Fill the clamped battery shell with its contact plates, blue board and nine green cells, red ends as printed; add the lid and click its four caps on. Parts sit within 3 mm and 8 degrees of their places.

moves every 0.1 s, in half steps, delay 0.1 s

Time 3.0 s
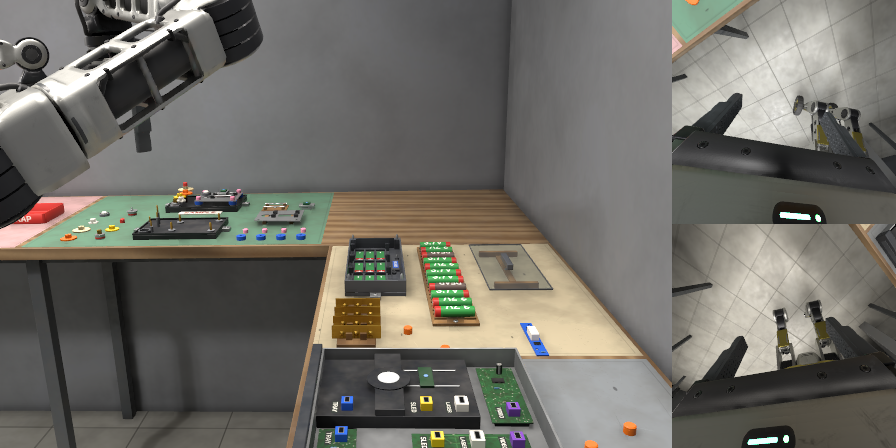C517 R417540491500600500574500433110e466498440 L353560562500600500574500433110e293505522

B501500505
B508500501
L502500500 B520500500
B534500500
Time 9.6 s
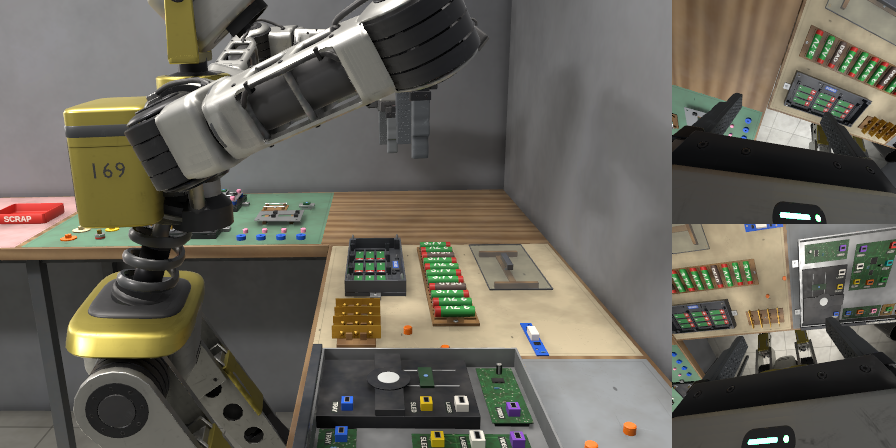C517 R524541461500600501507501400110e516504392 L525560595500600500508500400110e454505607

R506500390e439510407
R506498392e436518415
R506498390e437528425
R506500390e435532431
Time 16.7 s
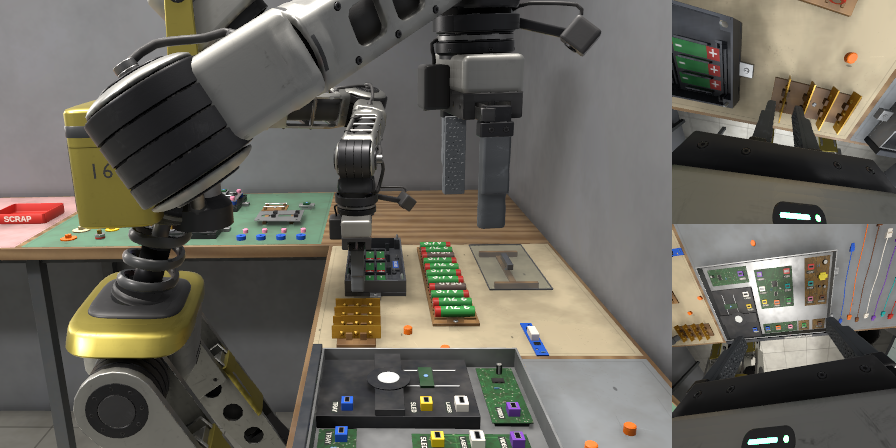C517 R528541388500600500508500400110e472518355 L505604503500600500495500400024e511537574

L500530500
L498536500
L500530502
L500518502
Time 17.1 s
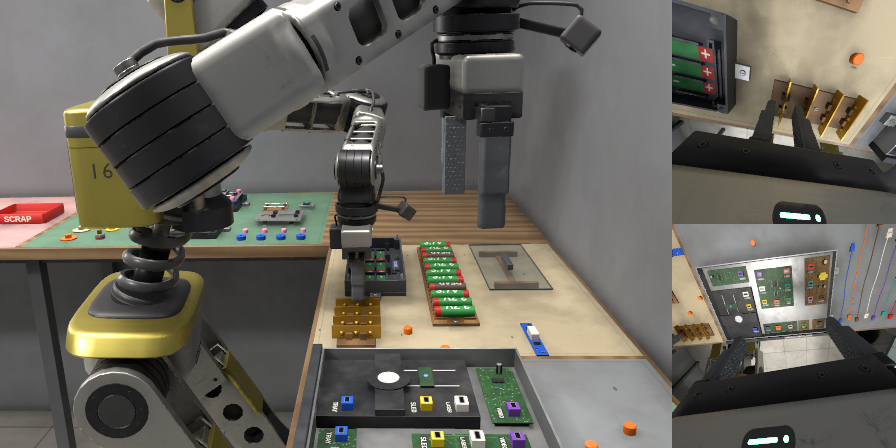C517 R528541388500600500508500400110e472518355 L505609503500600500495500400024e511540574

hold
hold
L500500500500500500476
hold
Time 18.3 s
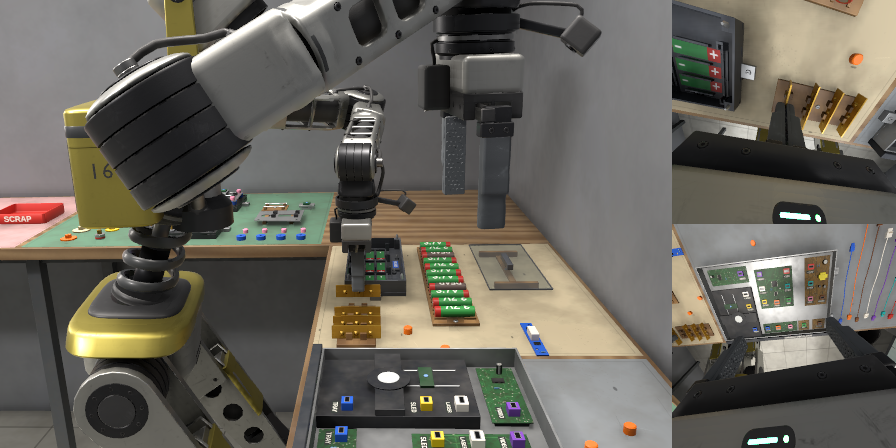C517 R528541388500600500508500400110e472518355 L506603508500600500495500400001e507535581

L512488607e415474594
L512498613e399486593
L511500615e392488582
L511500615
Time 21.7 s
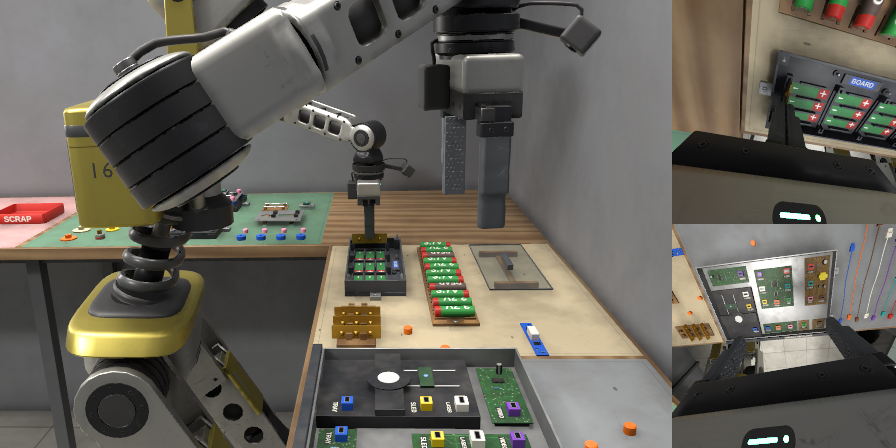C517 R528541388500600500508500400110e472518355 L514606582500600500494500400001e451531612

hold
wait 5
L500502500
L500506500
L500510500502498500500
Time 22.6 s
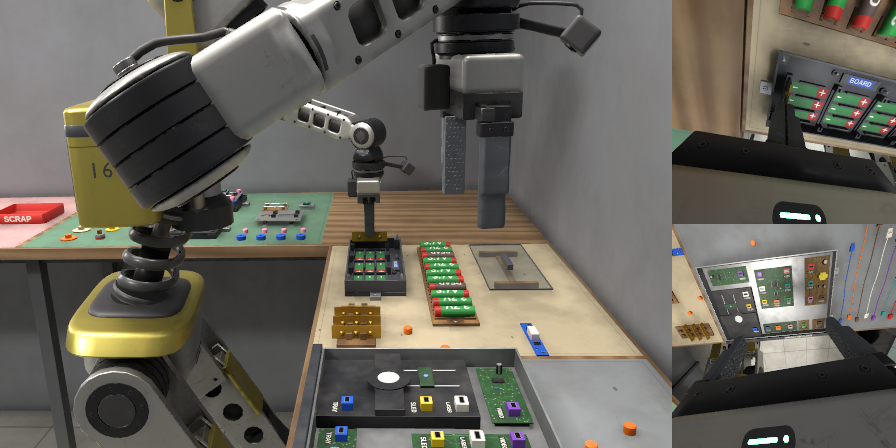C517 R528541388500600500508500400110e472518355 L514606582500600500494500400001e451531612

L500510500
L498510500500500500500
L500512502
L500500500
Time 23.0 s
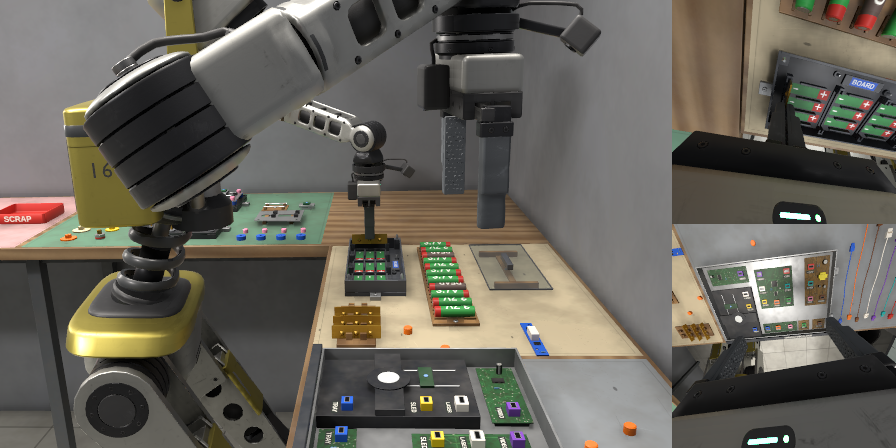C517 R528541388500600500508500400110e472517355 L514607582500600500495500400001e452531612

hold
hold
hold
hold
hold
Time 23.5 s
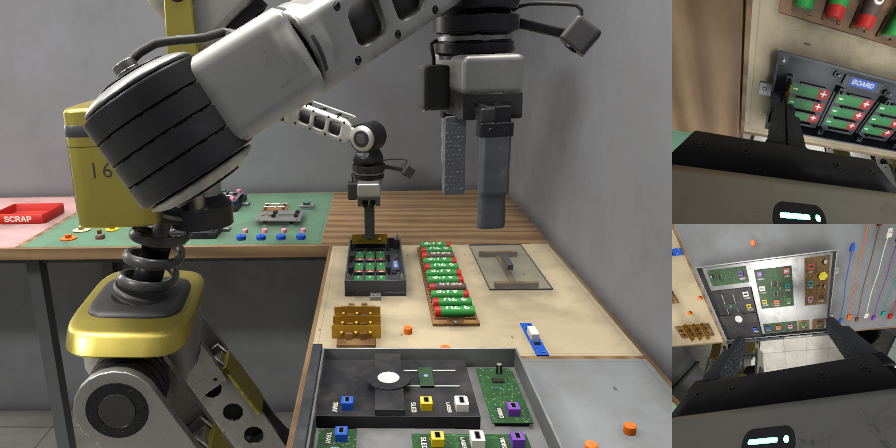C517 R528541388500600500507500400110e472518355 L514607582500600500495500400001e451531612

L500492502
L500486502
hold
hold
hold
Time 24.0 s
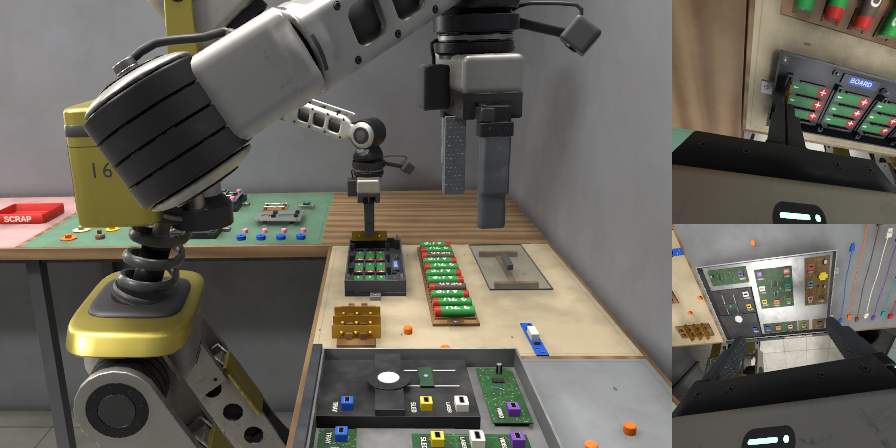C517 R528541388500600500508500400110e472518355 L514605582500600500495500400001e451531612

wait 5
L500504498
L500508498
L498512500
L498512502
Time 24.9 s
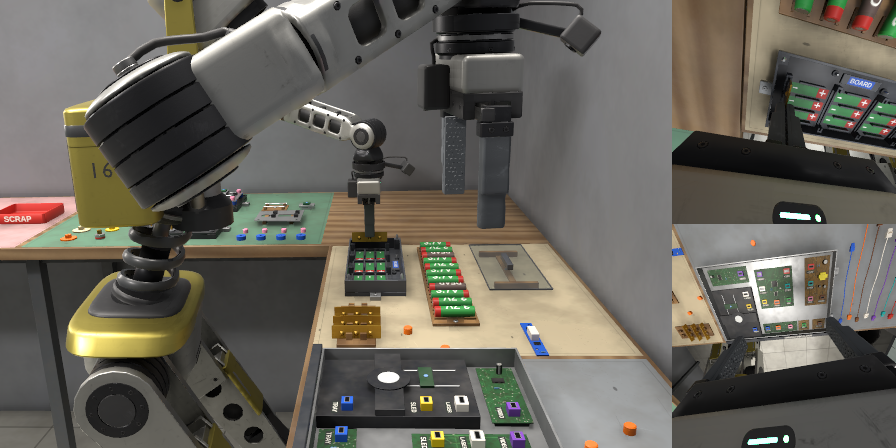C517 R528541388500600500508500400110e472518355 L514606582500600500495500400001e451531612

L500512500
L500514500
L500500500
hold
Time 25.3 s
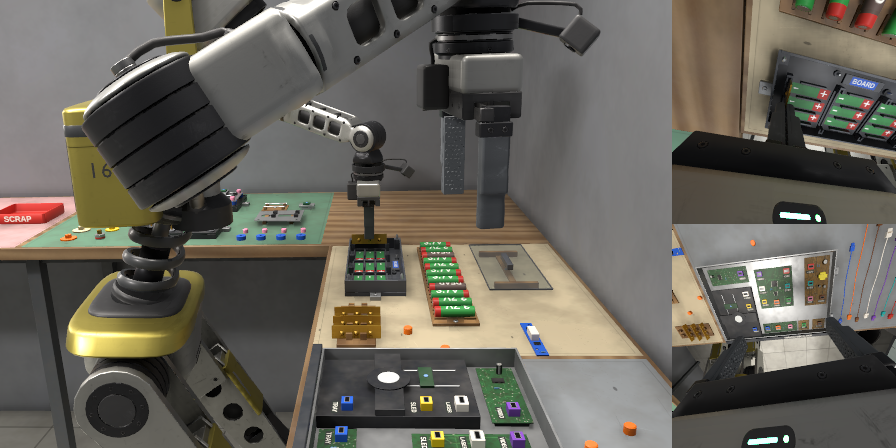C517 R528541388500600500508500400110e472518355 L514607582500600500495500400001e452531612

hold
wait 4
L500504502
L500506502
L500508502
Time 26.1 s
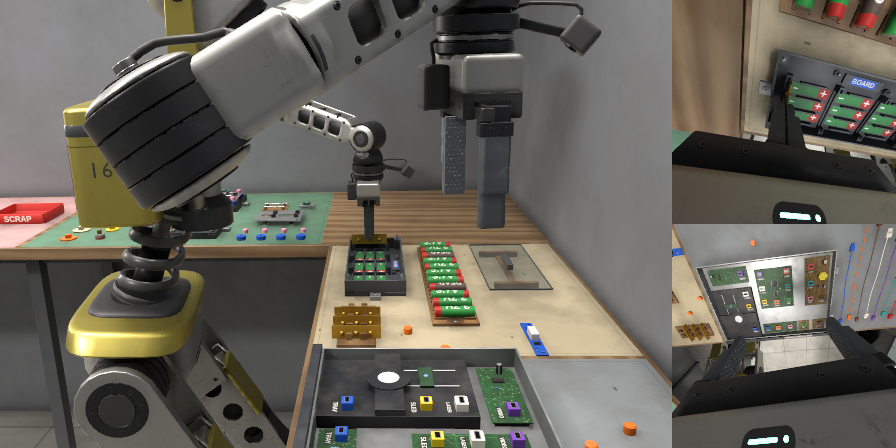C517 R528541388500600500508500400110e472518355 L514607582500600500495500400001e451531612

hold
L500506502
hold
L502506500
L500506500
L498506500
L498506502
hold
L498504504
L498506504
L500506504
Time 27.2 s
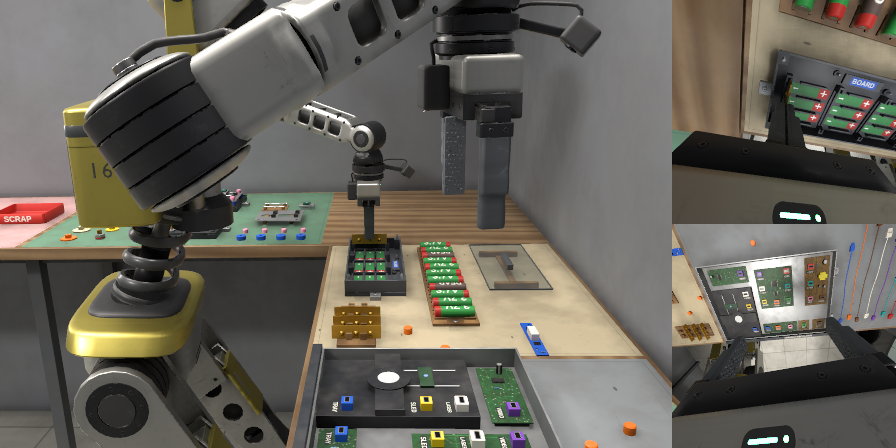C517 R528541388500600500507500400110e472518355 L514607582500600500495500400001e451532612

L502506502
L502506500
L504506498
hold
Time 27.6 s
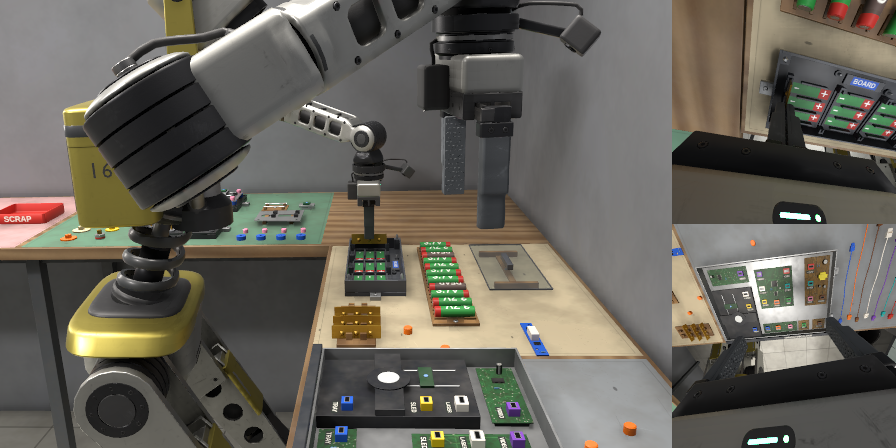C517 R528541388500600500508500400110e472518355 L514607582499600500495500400001e452532612

L502504496
L500504498
hold
L500506498
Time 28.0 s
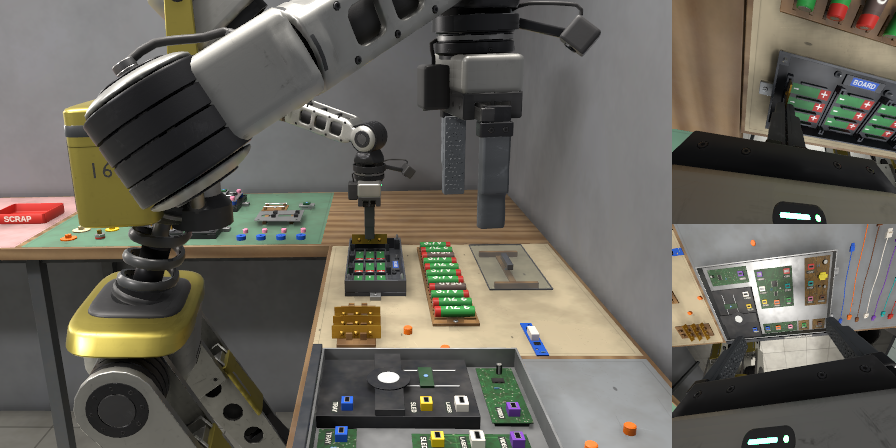C517 R528541388500600500508500400110e472518355 L514607582499600501495501400001e452532612

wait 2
L498506496
L498506494
L497506492
hold
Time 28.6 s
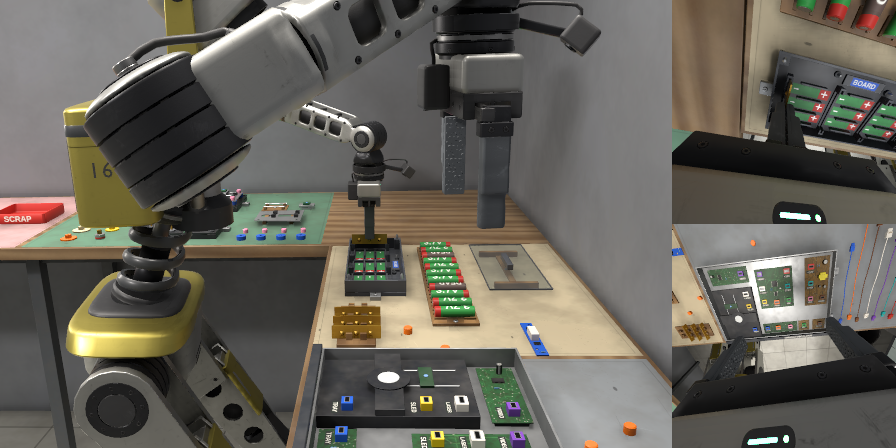C517 R528541388500600500508500400110e472518355 L514607582500600501495501400001e452532612

L495504492
L492506493
L492506493
L494506500
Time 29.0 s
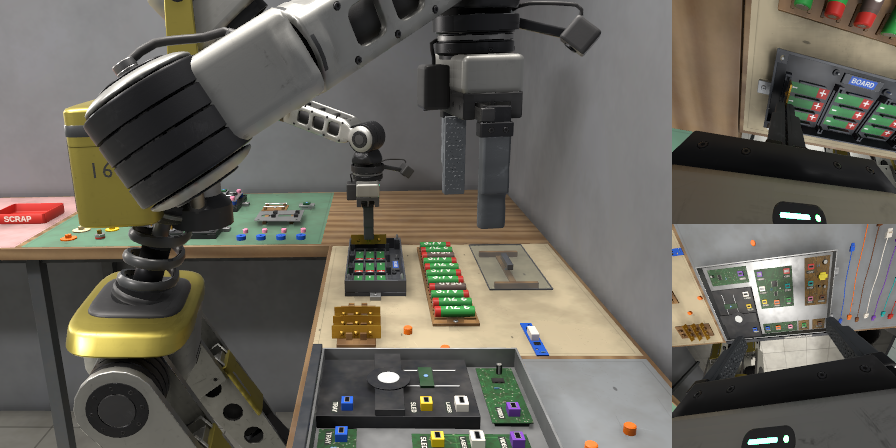C517 R528541388500600500507500400110e472518355 L513607581501600501495501400001e451532612

L496506504
L498506506
L499506510
L501506512
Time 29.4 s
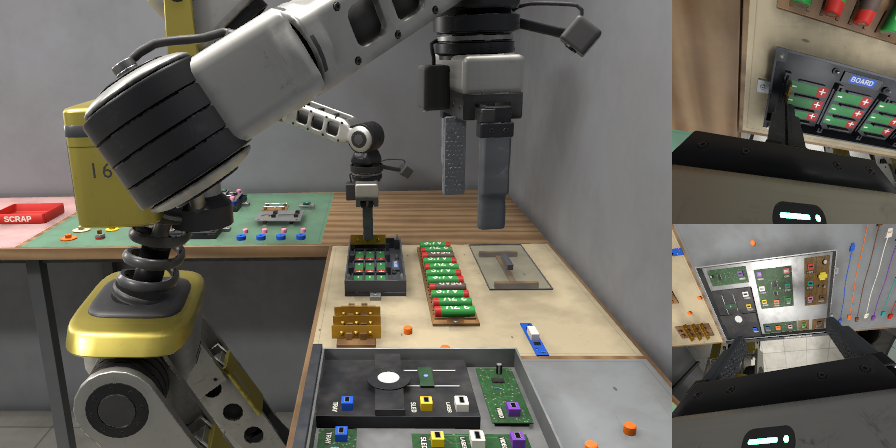C517 R528541387500600500507500400110e472518355 L513607581501600499495499400001e451532612

L501506514
L503506516
L503506514504498500500
L501508508
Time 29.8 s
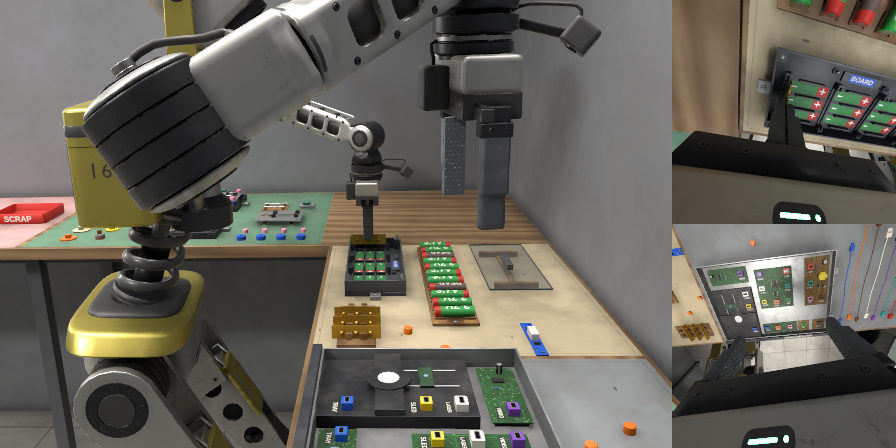C517 R528541387500600500508500400110e472518355 L513607582500600499495499400001e450531612

L500506498
L498506496
L498506496500502500500
L498506498500504500500
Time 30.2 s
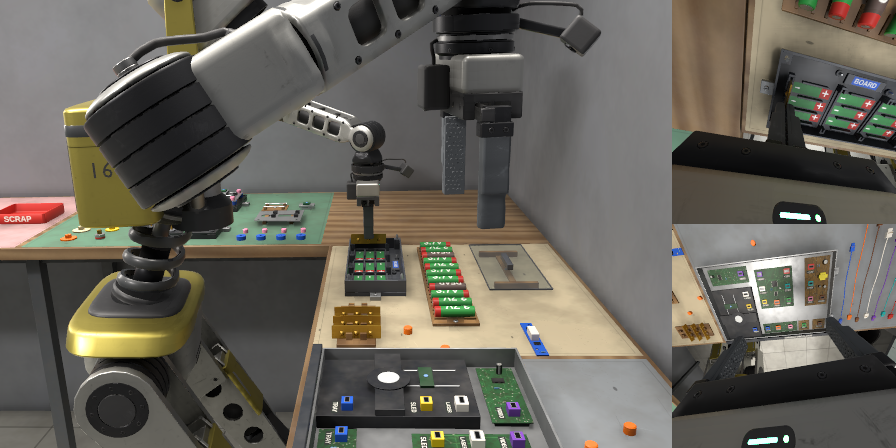C517 R528541388500600500508500400110e472518355 L513607582500600500495500400001e451532612

hold
L500506500500502500500
hold
L502506500
L504506500
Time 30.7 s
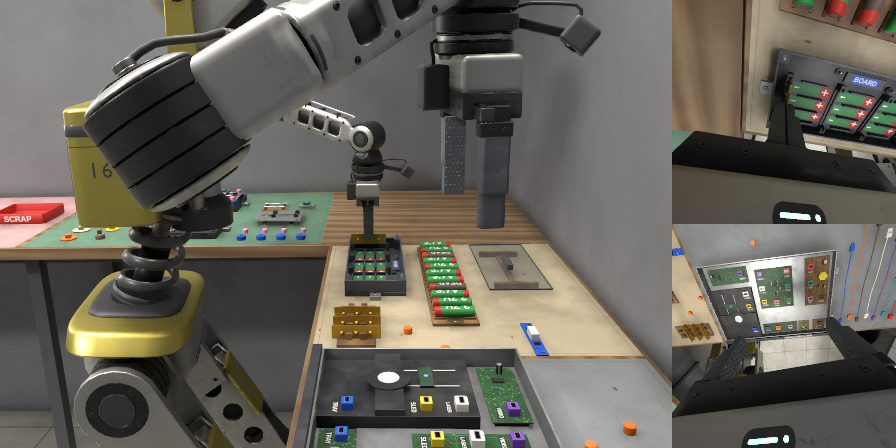C517 R528541388500600500508500400110e472518355 L513607582500600500493500400001e451532612

L504506498
L506506496
hold
L500504498
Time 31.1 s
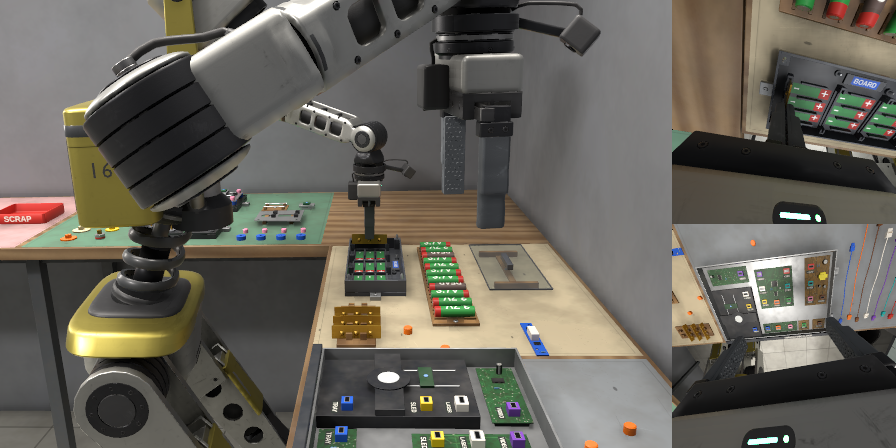C517 R528541388500600500508500400110e472518355 L514607582499600501493501400001e452532612

hold
L498502500
L498504500500500500500
L498506500500498500500
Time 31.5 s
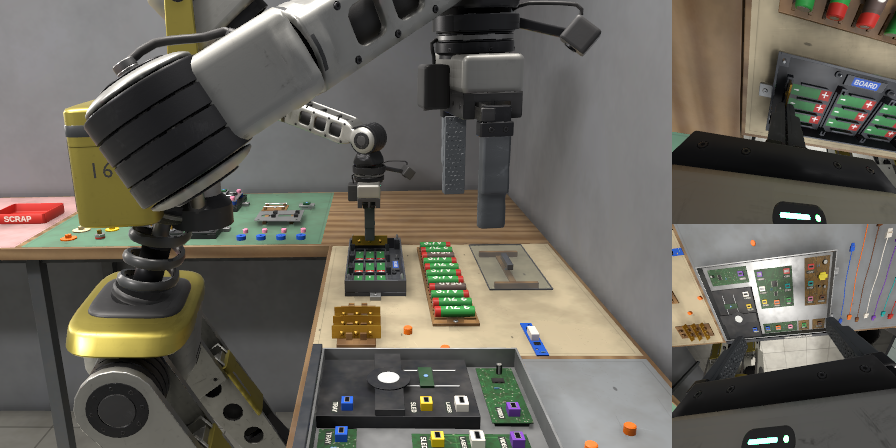C517 R528541388500600500507500400110e472518355 L514608582500600501493501400001e452532612

L500506500
L500506500500500498500
L500506500
L500504500
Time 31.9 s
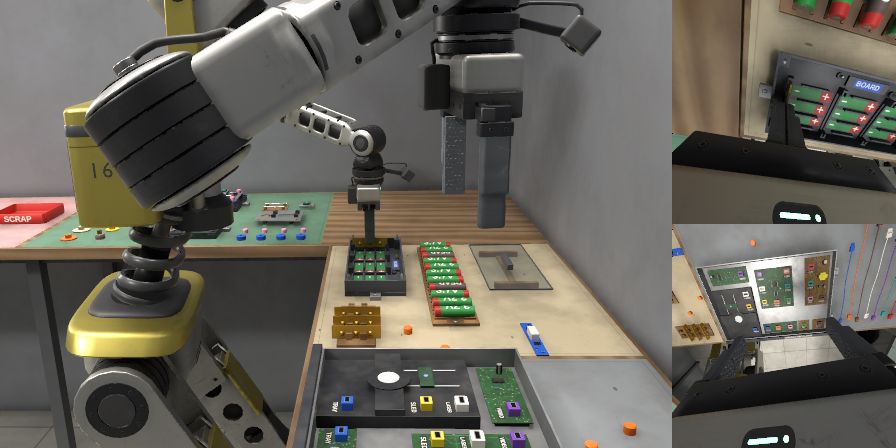C517 R528541388500600500508500400110e472518355 L514609582501600501494501400001e452532612

L500506500
L500506500
L502506500
L502506500500500498500
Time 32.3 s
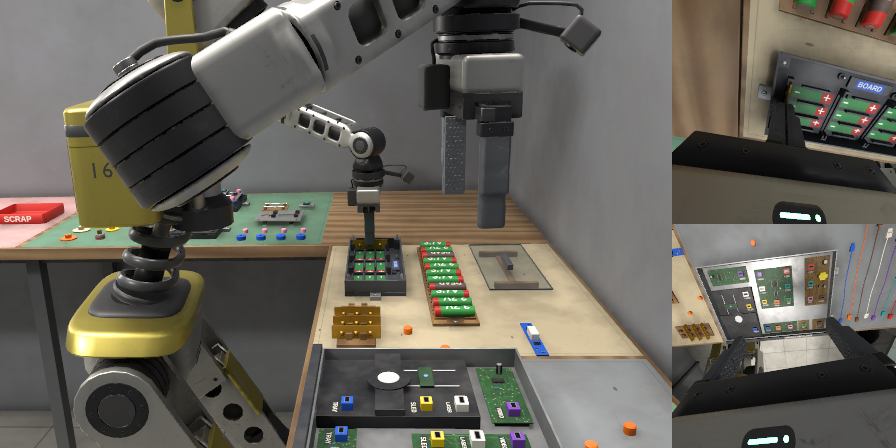C517 R528541388500600500508500400110e472518355 L514610582501600501494501400001e452532612

L500506500
L500506500
hold
L500508502
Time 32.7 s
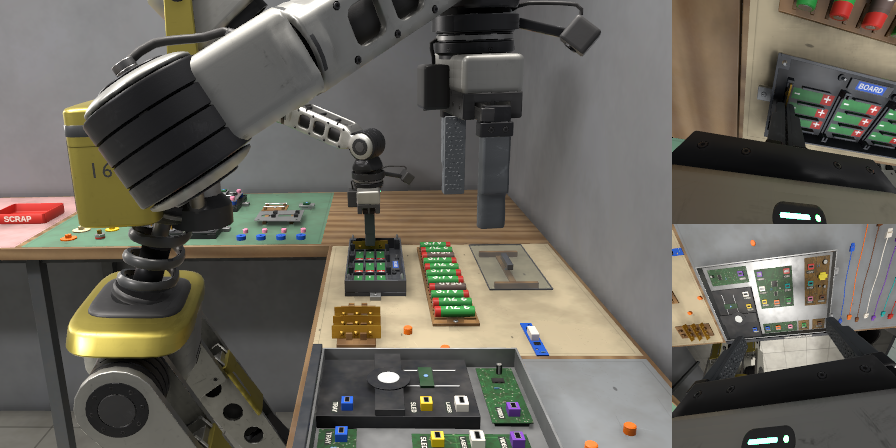C517 R528541388500600500508500400110e472518355 L514611582502600501494501400001e452532612

L500508502500500500500
L498506502502500502500
hold
L498506500500500502500
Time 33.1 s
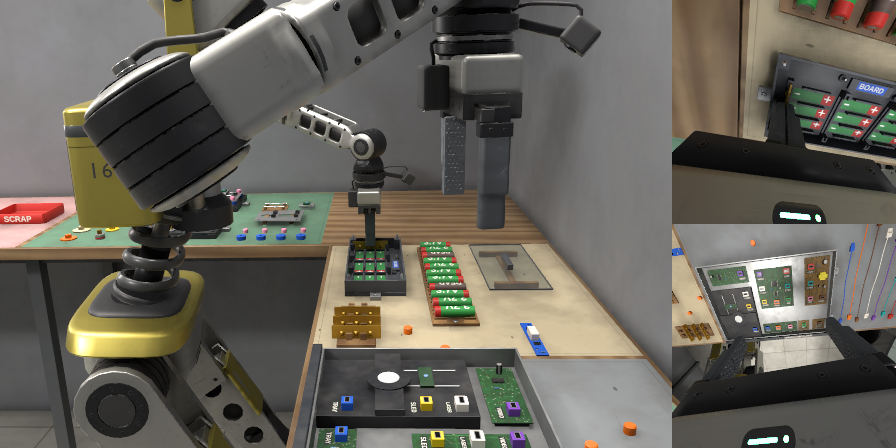C517 R528541388500600500508500400110e472518355 L514611582501600501494502400001e453532612

hold
L500500500500500500500
hold
hold
hold
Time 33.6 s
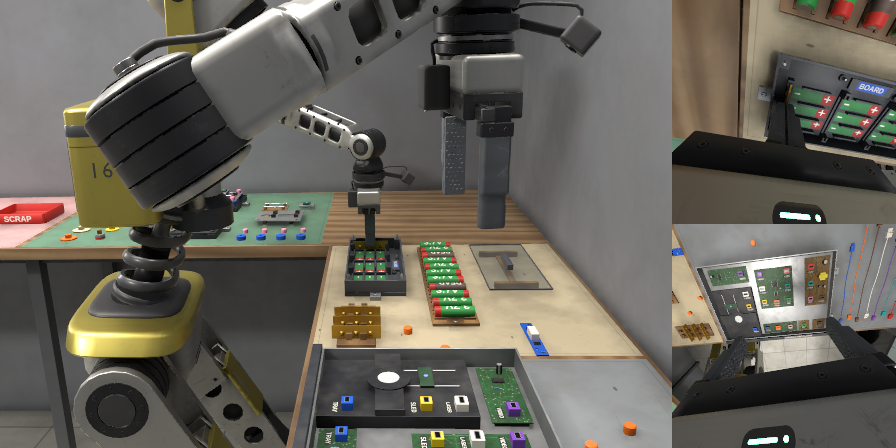C517 R528541388500600500508500400110e472518355 L514611582501600501494501400001e452532612

hold
L500500500500500500510
L500500500500500500509
hold
hold
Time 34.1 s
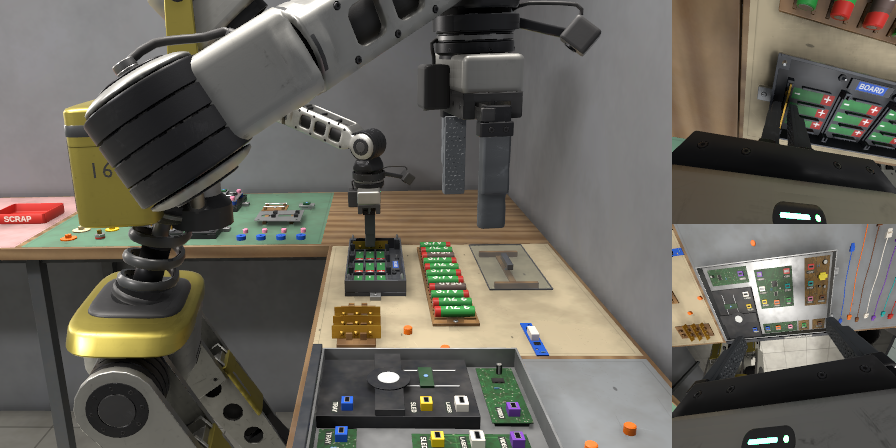C517 R528541388500600500508500400110e472518355 L514611582501600501494501400010e453532612

L500496500
L500486500498500502500
L498468494
L498448480498500502500
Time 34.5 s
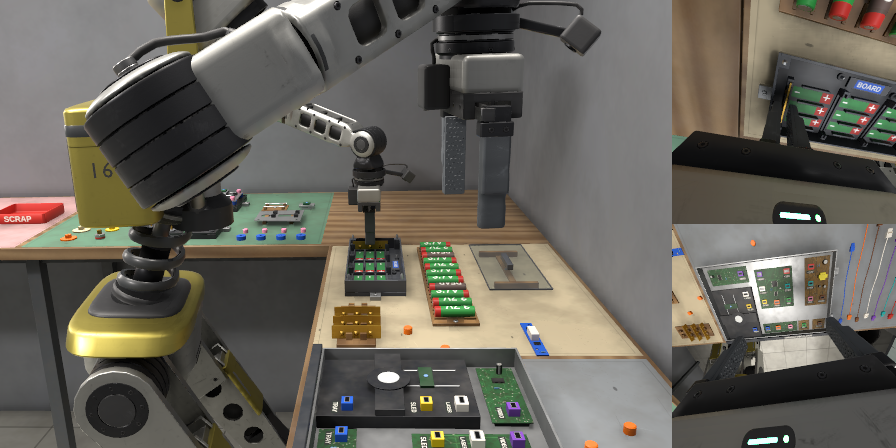C517 R528541388500600500508500400110e472518355 L514609582500600501494501400010e452532612

L495446454500500502514
L492466421
L490490397
L488500387
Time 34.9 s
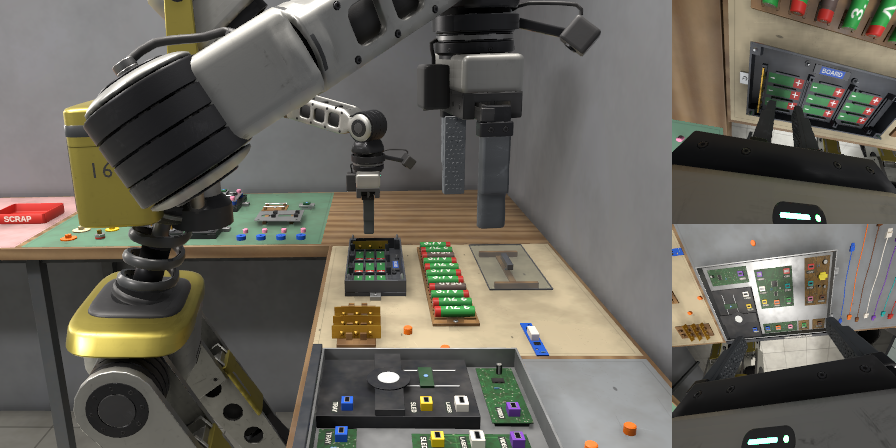C517 R528541388500600500508500400110e472518355 L513600567500600501494501400024e458532611

L487500385
L488500387e592506473
L488500387e601506461
L488500387e606508450
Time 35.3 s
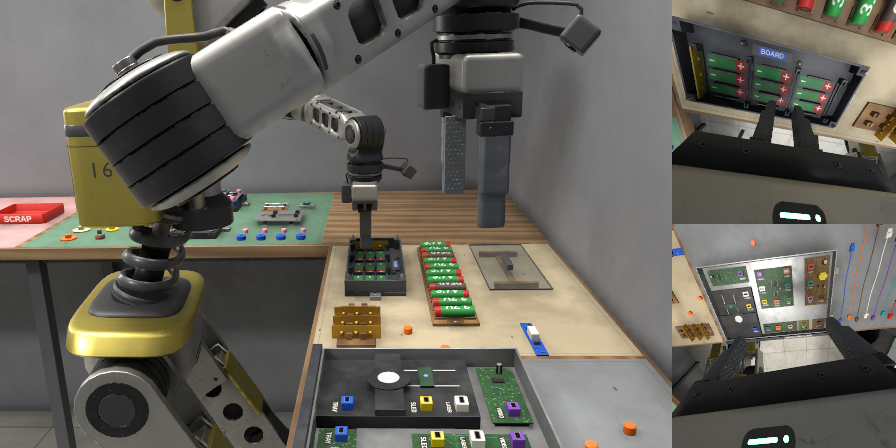C517 R528540388500600500508500400110e472517355 L510600545500600501494501400024e472533608

L486500387e607512436
L486498387e604512426
L487498385e601512409
L489500385
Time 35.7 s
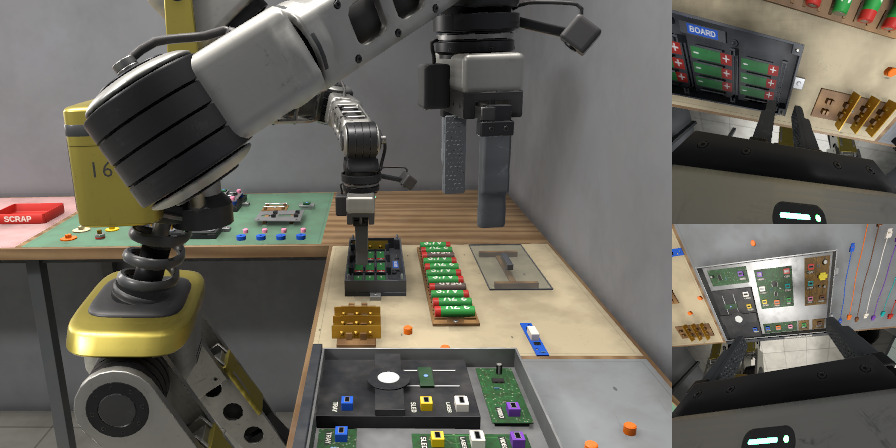C517 R528540388500600500508500400110e472517355 L507600518499600501494501400024e500536589

L490502389
L490504397
L490508417
L494518451
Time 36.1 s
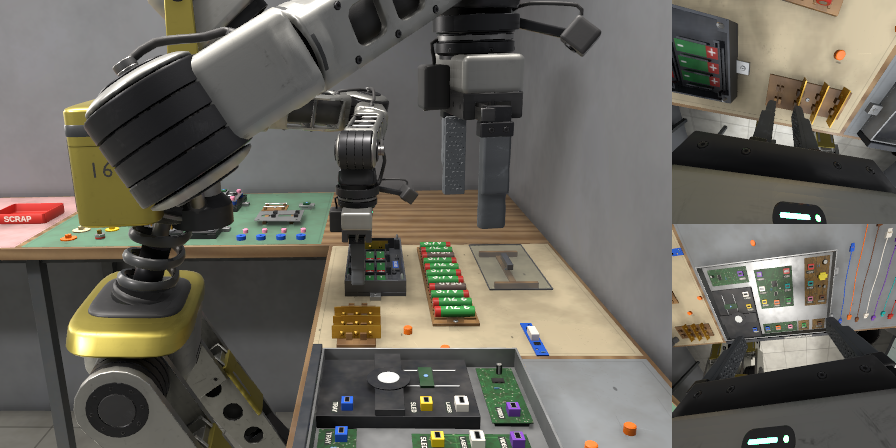C517 R528541388500600500508500400110e472517355 L505600498499600501494501400024e512539572

L497522482
L500516498
L500504500
L500500500500500498500
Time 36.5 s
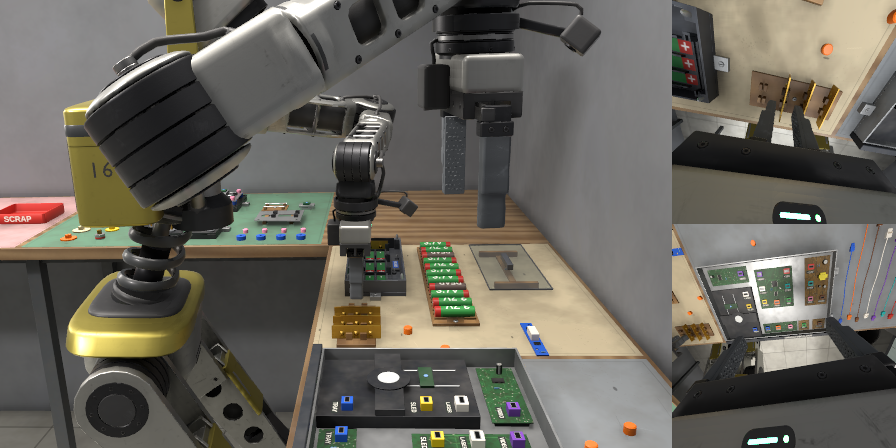C517 R528541388500600500508500400110e472517355 L505604494499600500494500400024e515542565

hold
hold
L500516502
L500530502500498500500
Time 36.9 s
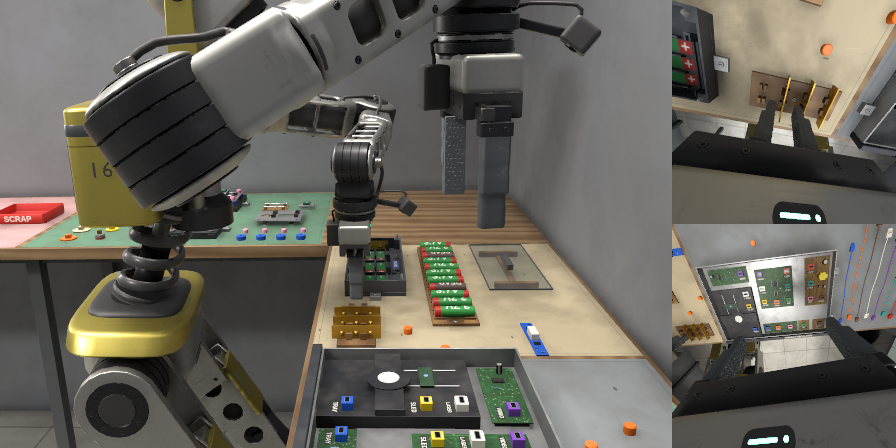C517 R528541388500600500508500400110e472518355 L505604494500600500494500400024e515542565

L500536500
L500530500
L500518500
hold
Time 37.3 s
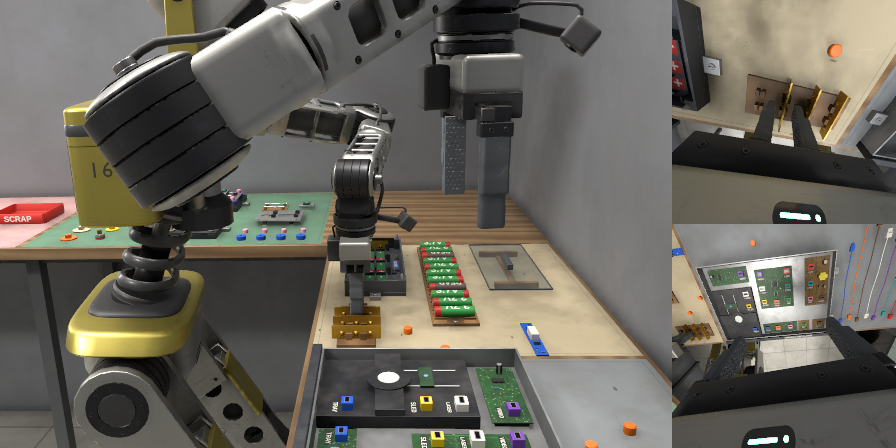C517 R528541388500600500508500400110e472518355 L504611494500600500495500400024e514546565

hold
L500498500500500500476
hold
L500500500
hold
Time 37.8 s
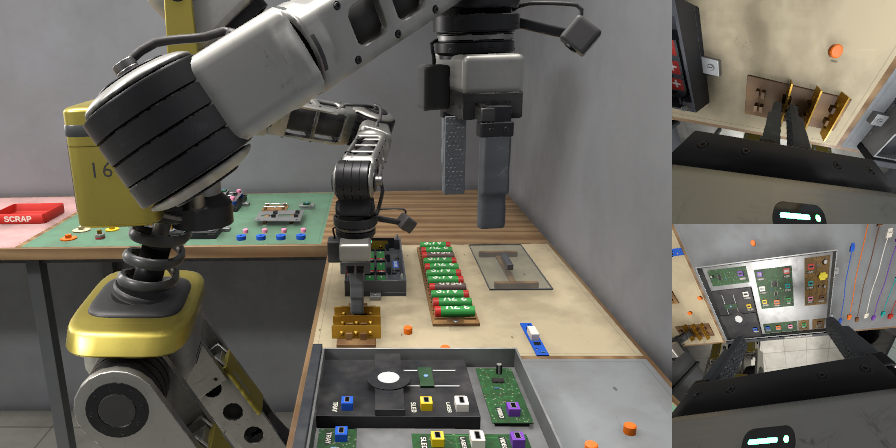C517 R528541388500600500508500400110e472518355 L505611494500600500495500400001e514546565

L500498500
L500484500
L500466504
L502450524e496464528
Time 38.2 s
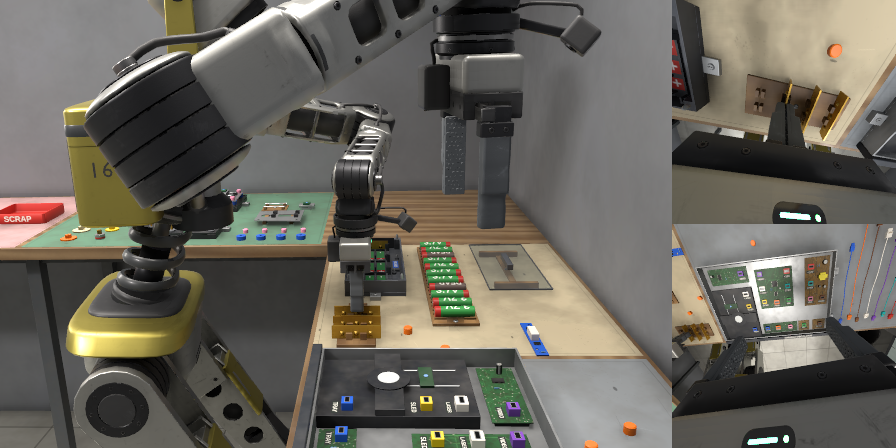C517 R528541388500600500508500400110e472518355 L505609494500600500495500400001e514544566

L506448551e482458555
L510464577e462466581
L511488595e443476596
L512498603e426484601
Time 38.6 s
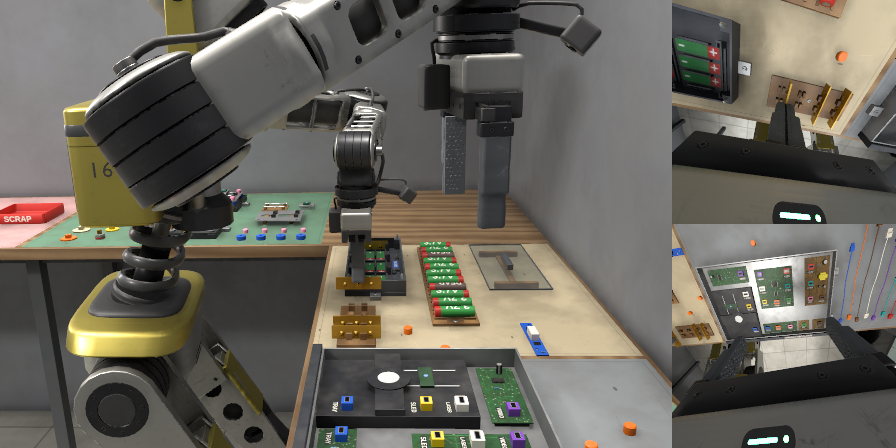C517 R528541388500600500508500400110e472518355 L506600507500600500495500400001e506537581

L512500603e417486594
L512500603
L512500605
L512498605
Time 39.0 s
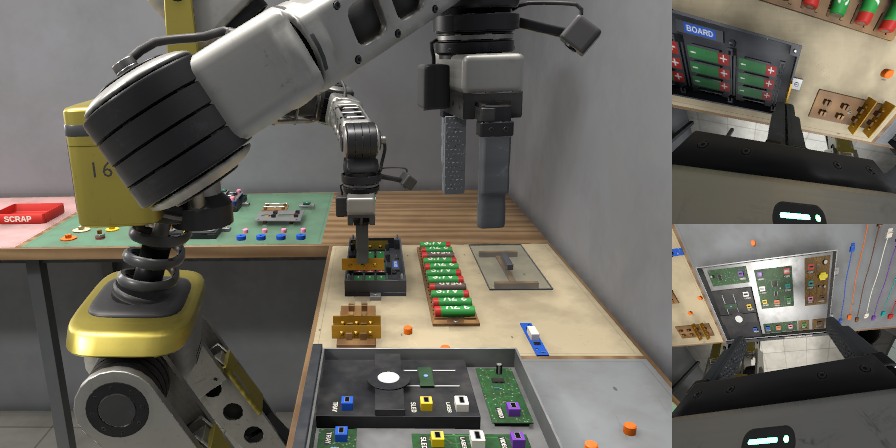C517 R528541388500600500508500400110e472517355 L508600526500600500495500400001e493535596

L512500605
L514500603
L514502601
L511508589
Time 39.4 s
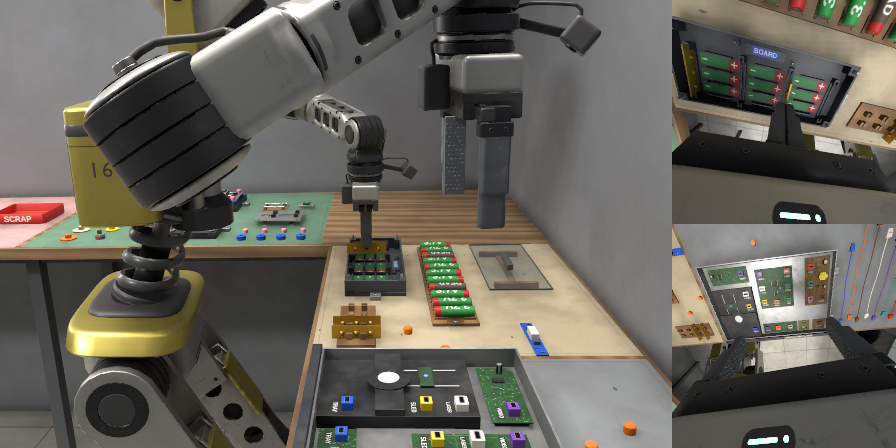C517 R528541388500600500508500400110e472518355 L511600548500600500495500400001e471533608

L509516573500500502500
L505522544
L501524516
L500516502
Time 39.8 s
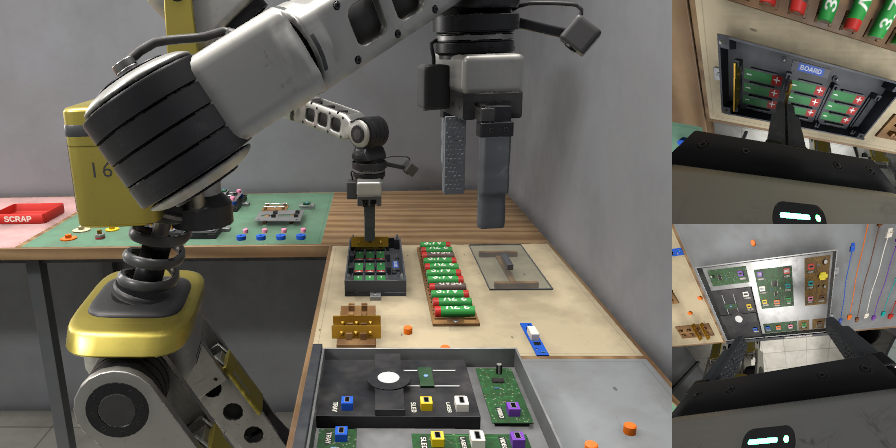C517 R528541388500600500507500400110e472517355 L513603564499600500495500400001e461533611

hold
hold
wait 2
L500502498
L500504498
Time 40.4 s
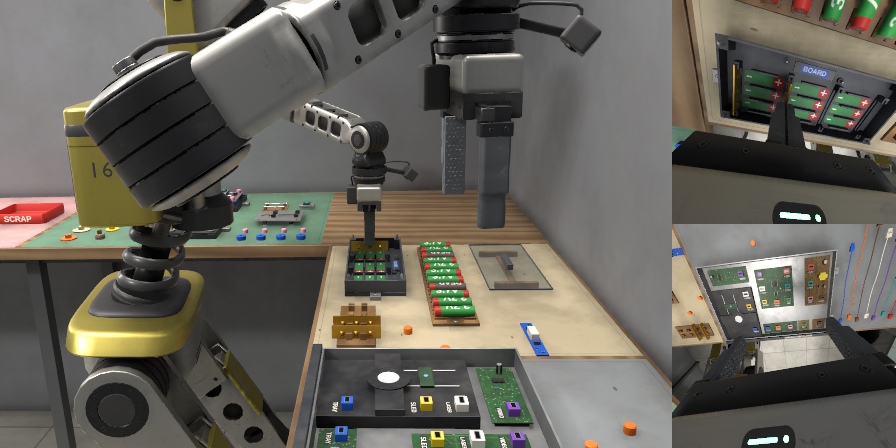C517 R528541388500600500508500400110e472517355 L513605564499600500495500400001e461533610

L500508500500502498500
L502510500
L500510500500500500500
L500510500
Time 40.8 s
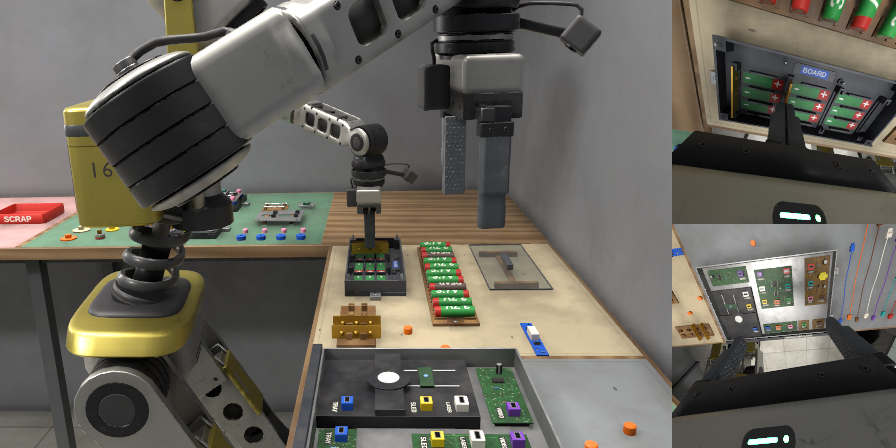C517 R528541388500600500508500400110e472517355 L513606564500600500494500400001e461533610

L500500500
hold
hold
hold
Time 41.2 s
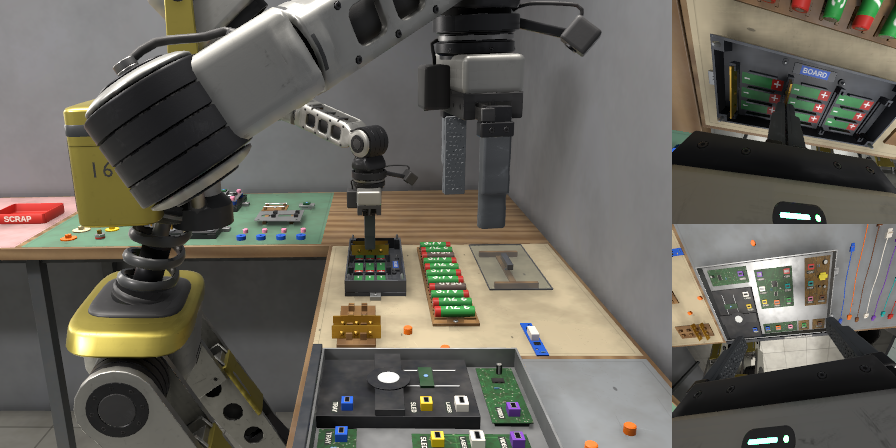C517 R528541388500600500508500400110e472517355 L513607564500600500495500400001e461533610

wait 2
L500494500
L500488500
L500490500
hold
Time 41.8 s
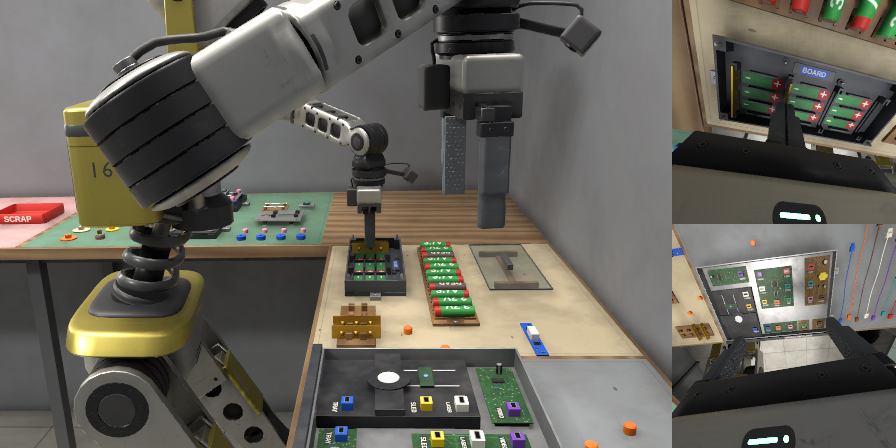C517 R528541388500600500508500400110e472517355 L513605564500600500494500400001e461533610

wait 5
L500502500
L500504500
L498506500
L498508500
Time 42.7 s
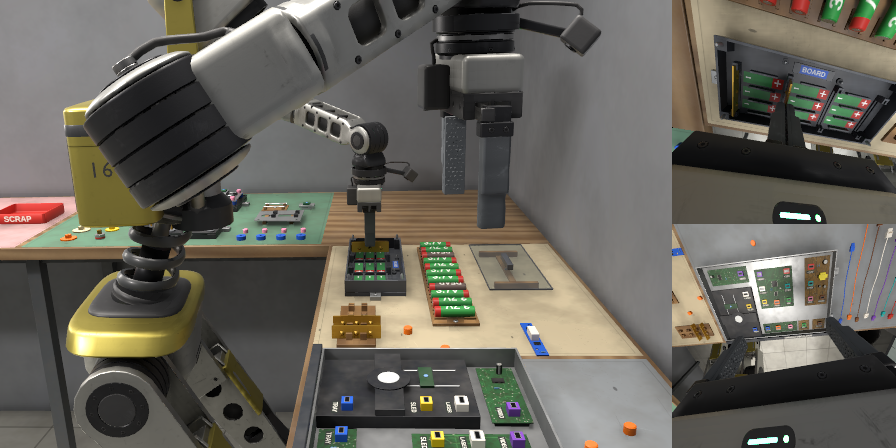C517 R528541388500600500508500400110e472517355 L513605564500600500494500400001e461533610

L498510500
L500510500
L502510500
L502510500
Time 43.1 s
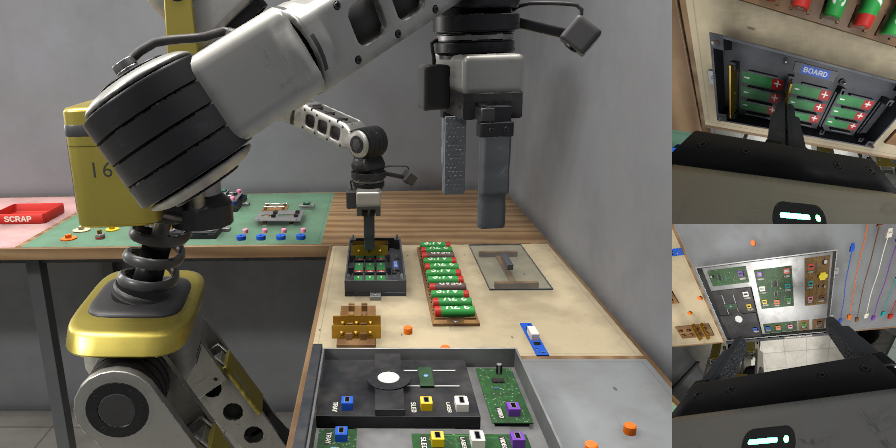C517 R528541388500600500508500400110e472517355 L513608564500600500495500400001e461534610

L500510500
L500510500
L500508500
L500508500
